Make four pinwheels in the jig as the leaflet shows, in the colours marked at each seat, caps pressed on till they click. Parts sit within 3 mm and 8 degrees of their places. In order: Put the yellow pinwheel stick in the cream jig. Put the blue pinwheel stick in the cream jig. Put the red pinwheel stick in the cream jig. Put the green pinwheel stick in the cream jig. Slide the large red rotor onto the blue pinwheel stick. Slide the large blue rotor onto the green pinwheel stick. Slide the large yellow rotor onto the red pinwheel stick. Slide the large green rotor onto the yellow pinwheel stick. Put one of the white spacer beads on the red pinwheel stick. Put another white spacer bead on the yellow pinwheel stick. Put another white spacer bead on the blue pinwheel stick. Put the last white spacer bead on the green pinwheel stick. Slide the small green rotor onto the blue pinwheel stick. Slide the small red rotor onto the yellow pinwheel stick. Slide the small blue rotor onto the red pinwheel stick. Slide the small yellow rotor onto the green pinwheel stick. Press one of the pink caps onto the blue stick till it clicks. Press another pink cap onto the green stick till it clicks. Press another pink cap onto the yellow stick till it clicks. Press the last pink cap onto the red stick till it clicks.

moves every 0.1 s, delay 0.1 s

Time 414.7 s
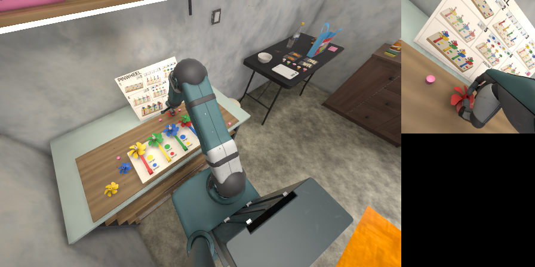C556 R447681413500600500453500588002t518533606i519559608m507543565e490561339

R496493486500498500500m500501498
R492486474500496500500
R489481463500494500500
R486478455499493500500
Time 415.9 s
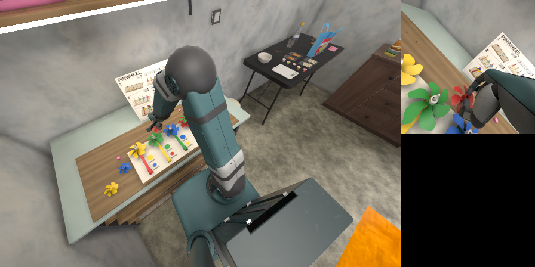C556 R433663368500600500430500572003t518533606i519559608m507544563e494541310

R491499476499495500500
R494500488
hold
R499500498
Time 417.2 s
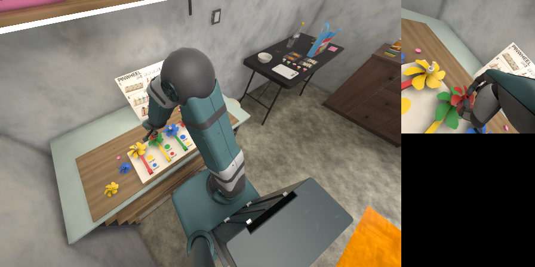C556 R429665356500600500425500566003t518533606i519559608m507544563e493540307

R500512500
R500506500
hold
hold
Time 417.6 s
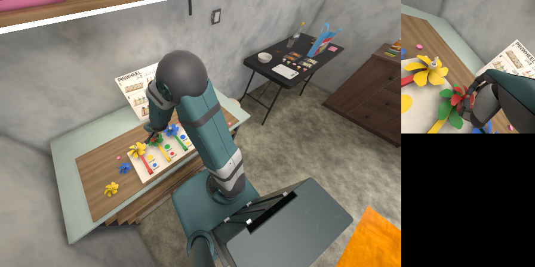C556 R429669356500600500425500566003t518533606i519559608m507544563e489542309

R500500500
Rt501504499i500495498m500501500
Rt500501499i500498499m500501500
R500501500t500499500i500501500m500499500
Rt500496501i500503500m500499500
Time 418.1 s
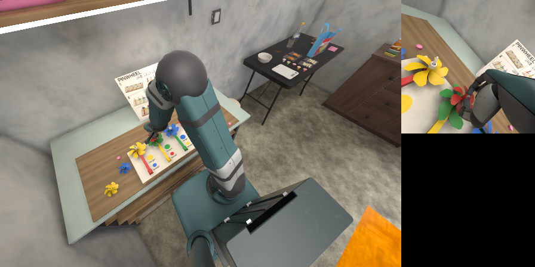C556 R429669357500600500425500566003t518533606i518559608m507545563e489542309

Rt500495501i500505500
Ri500504500
R500499500
R500495499500499500500t499498499
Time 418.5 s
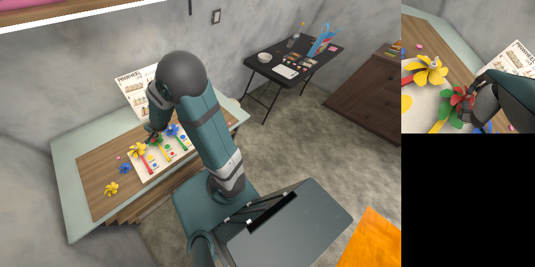C556 R429670357500600500425500566009t518529607i519563608m507544563e489543310

R497490497t500500499i500501500m500500501
R491485490500496500500m500499506
R483484482500494500500t500501500i499501500m500500507
R474489472500491500500t500501500m500501507
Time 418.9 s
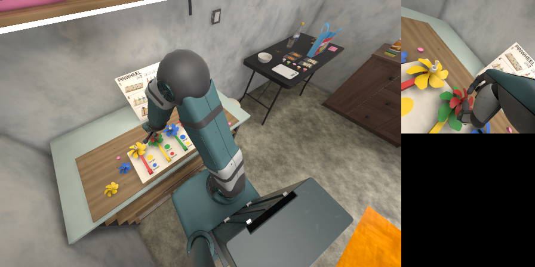C556 R428666355500600500423500564011t518528606i519564608m507544564e491541307

R467495465500489500500m500500506
R464500462500488500500
R464505461500488500500m500500503
R466513462500489500500
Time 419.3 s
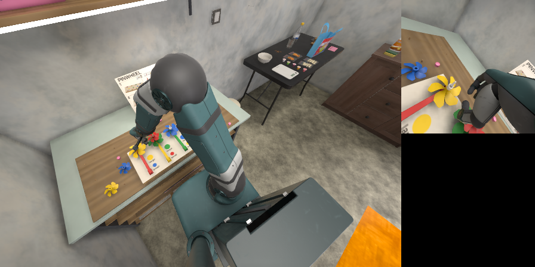C556 R416663342500600500415500552010t518529606i518565608m507543573e488541302

R466520464500490501500
R468526465499491501500
R469529466499491500500
R473529469500492500500
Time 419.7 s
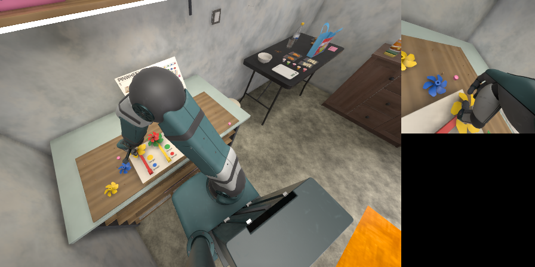C556 R402670328500600500408500538010t518529606i518565608m507544574e477546300

R477527474500493501500
R485520482500496501500
R492513490
R496506495
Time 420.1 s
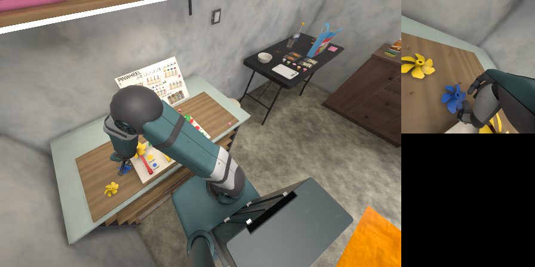C556 R393681318501600500404501529010t518529606i518565608m507544574e466554299

hold
R500500499500500500500
hold
hold
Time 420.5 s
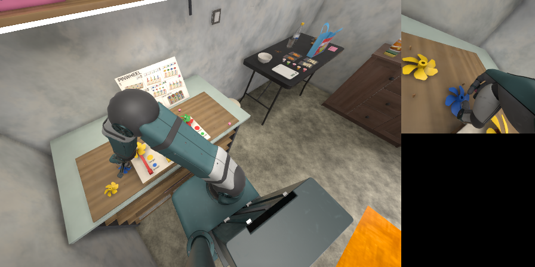C556 R392683317500600500404500529010t518529606i518565608m507544574e465555299

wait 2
R500501498
R499504497500499500500
R498507496
R498508496500499500500
R499507497
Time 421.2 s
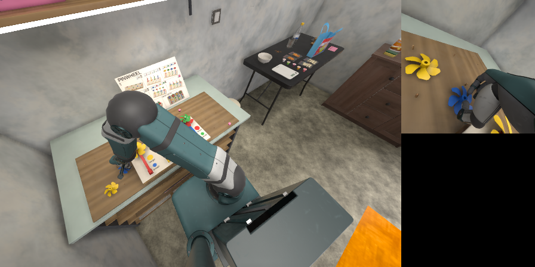C556 R392685315500600500404500528010t518529606i518565608m507544574e464556299

R500505498t500505500i501494499
R500503499
Ri500495500
Rt500500501
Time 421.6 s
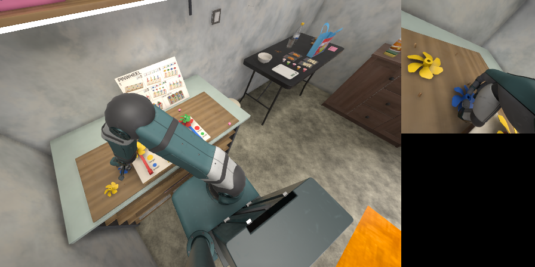C556 R391687315500600500404500528004t518533606i519560607m507544574e462557299

Rt500499499i500499499
Rt501501498i501497498m500500498
Rt501504497i501496497m500500497
R500495501i501496498
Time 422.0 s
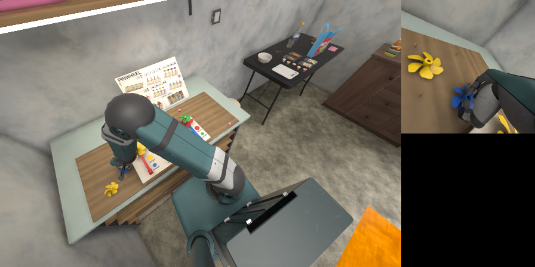C556 R392687315500600500404500528004t518532606i519559607m507544573e462557299

R500488500t500505499i501495499m500500497
R500485500m500500497
R500486500m500500497
R500492500t500506498i500494498m500500497
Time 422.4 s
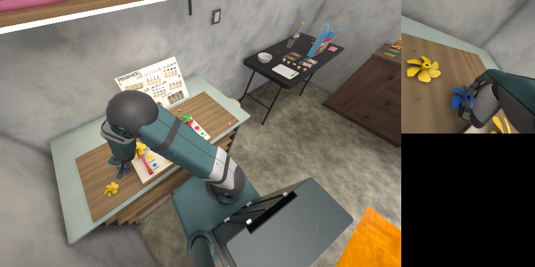C556 R391682315500600500404500528003t518533606i519559608m507544569e464555298

R501497500m500500497
hold
Ri501494497m500500497
R500499501
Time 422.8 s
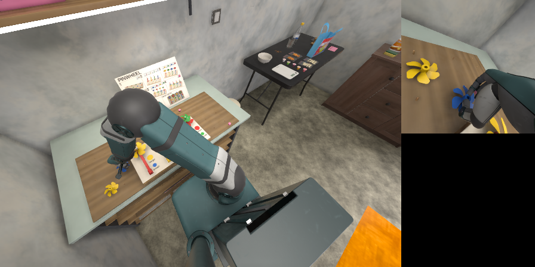C556 R392681315500600500404500528003t517533606i518559608m507544566e466554298

R501494502
R503486506500501500500m500501498
R509475513500503500500
R514468521500505500500
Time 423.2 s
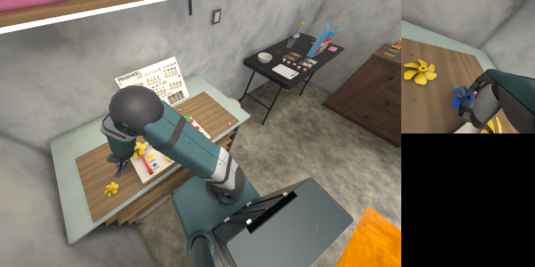C556 R392677316500600500404500529003t517533606i518559608m507545563e468552298

R519465529500507500500
R522467535500509500500
R523476537500509500500
R523486536500509500500
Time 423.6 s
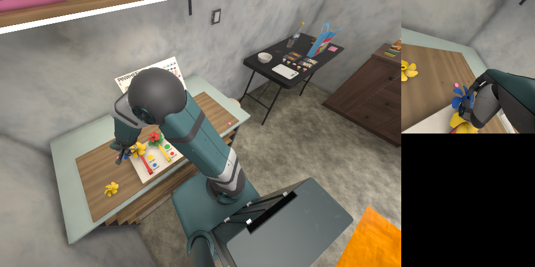C556 R400663328500600500408500539004t517533606i518559608m507545563e479544298

R518496529500507499500
R512501520500505499500
R506503511
hold
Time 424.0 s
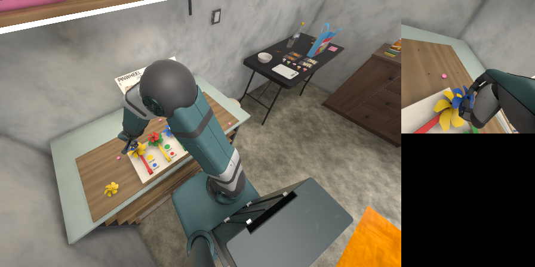C556 R406662338500600500412500547004t517533606i518559608m507545563e484542301

hold
hold
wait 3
R500501500
R500505500
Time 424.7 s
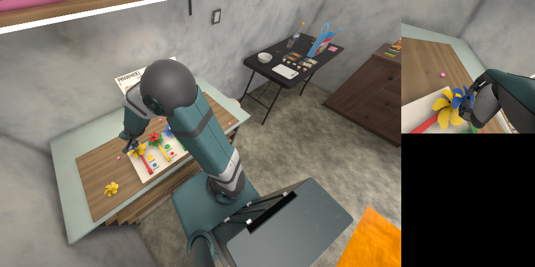C556 R407662339500600500412500547004t517533606i518559608m507545563e484542302

R500511500
R500516500
R501516500
R501513500
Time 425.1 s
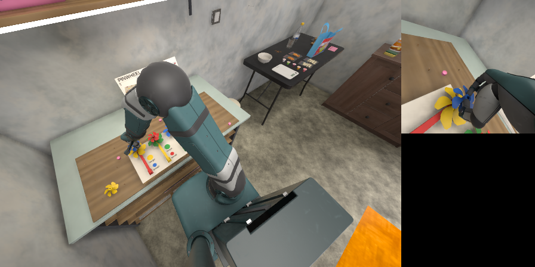C556 R407667339501600500412501547004t517533606i518559608m507545563e482544303

R500507500
R500502500
hold
hold
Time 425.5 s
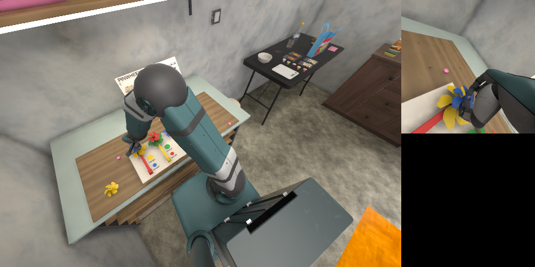C556 R407669339500600500412500547004t517533606i518559608m507545563e480546304

R500500500t501504498i501495497
R500501500t500501499i500498499
Rt500499500i500501500
Rt500496501i500503500
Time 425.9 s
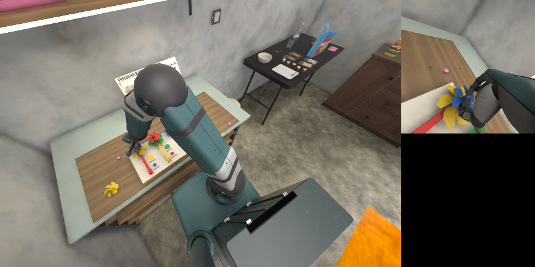C556 R407669339500600500412500547004t518533606i518559608m507545563e480546304

Rt500495501i500505500
R500499500
R499495499t500499499i499504500m500499503
R498490496500499501500i499502500m500499506
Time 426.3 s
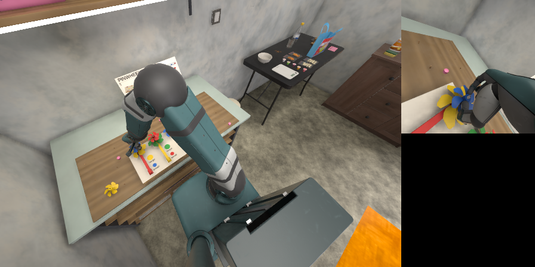C556 R407669339500600500412500547011t518528607i518564608m507545563e480546304

R493489486500496500500m500500507
R488494474500493500500m500500506
R482504462500491500500m499500506
R478513454500489500500
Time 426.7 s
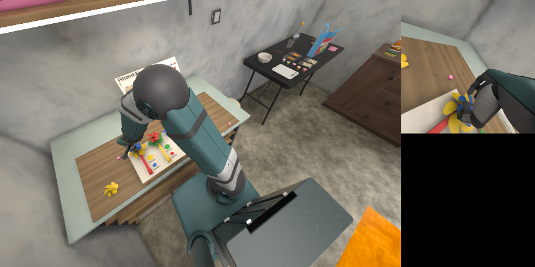C556 R403666332500600500409500541011t518529606i517565608m507544570e481544301

R477518450500488500500
R476519450500488500500
R476518449499489500500m500500501
R476519448499489500500
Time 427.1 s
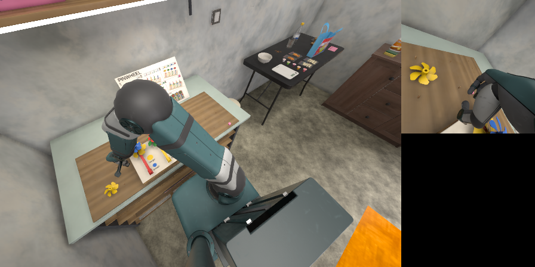C556 R394673312501600501403500525011t518529606i517565608m506544573e473548296

R477519450500489501500
R479518454500490501500
R484514464500493501500
R489509476499496501500
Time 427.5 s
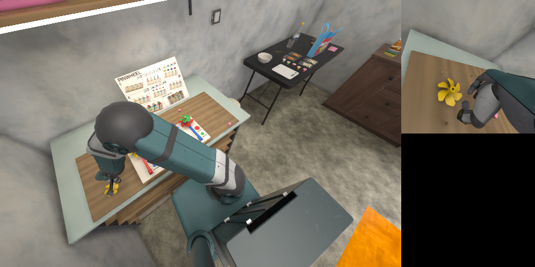C556 R385681293500600500401500511011t518529606i517565608m506544574e463554289

R495504487500498500500
R499502495500499500500
hold
hold
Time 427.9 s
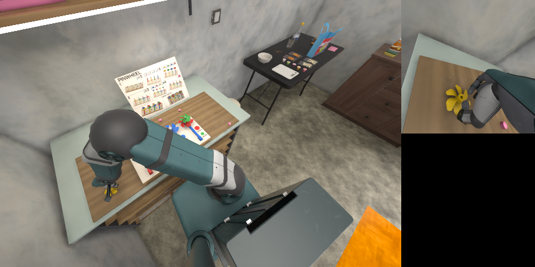C556 R383683289500600500400500508011t518529606i517565608m506544574e461557287

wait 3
R500501498
R500503497
R499507495500499500500
R499509495
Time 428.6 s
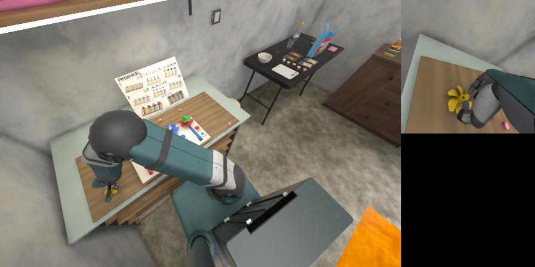C556 R383684288500600500400500507011t518529606i517565608m506544574e460557286

R500507497500499500500
R500505499t500505500i501494499
hold
R500502500
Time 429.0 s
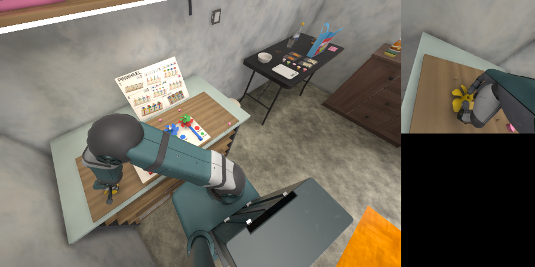C556 R383687287500600500400500506007t518531606i518563608m506544574e458559286

Ri500495500
Rt500498500i500499500
Rt500500499i500497499m500500498
R500499500t501503497i501496497m500500497
R500494500
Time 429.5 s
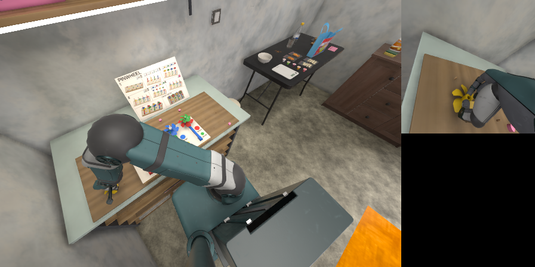C556 R383687287500600500400500506005t517532606i518560608m506544574e458559286

R500489500t501505498i501495498m500500497
R501486500m500500497
R501486500m500500497
R500491500m500500497
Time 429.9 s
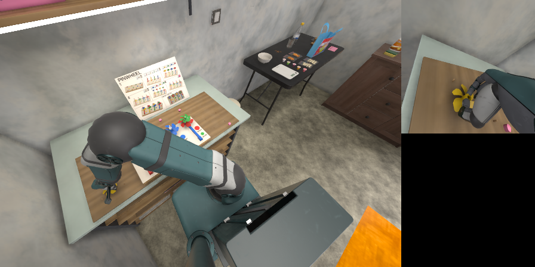C556 R383683287500600500400500506003t518533606i518559607m506544570e460557286

Rt500504498m500500497
hold
Rm500500497
R501499501
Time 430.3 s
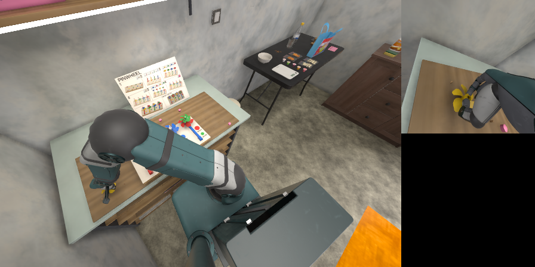C556 R383681287500600500400500506003t518533606i518559608m506544566e462556286

R505497506500501500500
R510494513500503500500m500501498
R519488524500506500500
R527484533500508500500
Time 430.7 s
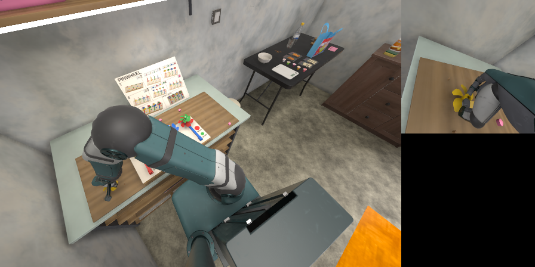C556 R386679290500600500400500509003t518533606i518559608m506544563e463554287

R532481540500509500500
R533480543500510500500
R534480544500511499500
R534480545500512499500
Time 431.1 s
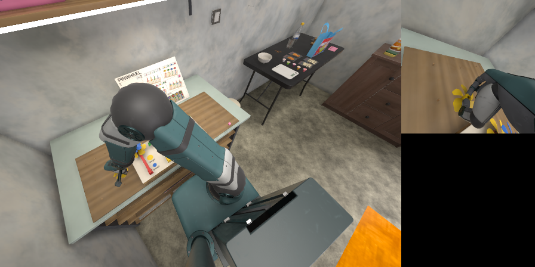C556 R398671306499600500403499523003t518533606i518559608m506545563e474546292

R535482546500512500500
R535486547501513500500
R536490548500513499500
R537493548500514499500
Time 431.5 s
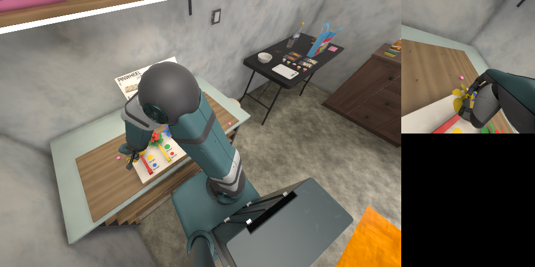C556 R412665324499600500408499540003t518533606i518559608m506545563e486540296

R537494548500514499500
R538494549501514500500
R538496549501515500500
R538497550500515499500
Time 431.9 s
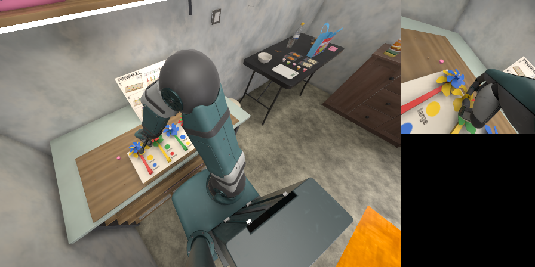C556 R427662342499600500418500558003t518533606i518559608m506545563e494538300

R538499550500515499500
R539500549501515499500
R538500547501514500500
R535500544501513499500
